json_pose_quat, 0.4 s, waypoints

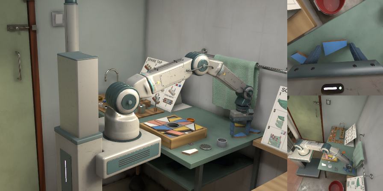R 719 -158 25, 0 0 -100, -89 45 0, 79. Base. Camera -771 -1030 717, 65 70 -29, 74 -67 3
{"arm": {"position": [0.719, -0.158, 0.025], "rotation": [0.001, -0.524, 0.852, -0.001], "gripper": 0.079}, "base": [0.000, 0.000, 0.000]}

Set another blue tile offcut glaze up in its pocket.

{"arm": {"position": [0.719, -0.158, 0.020], "rotation": [0.001, -0.528, 0.849, -0.003], "gripper": 0.076}, "base": [0.000, 0.000, -0.001]}
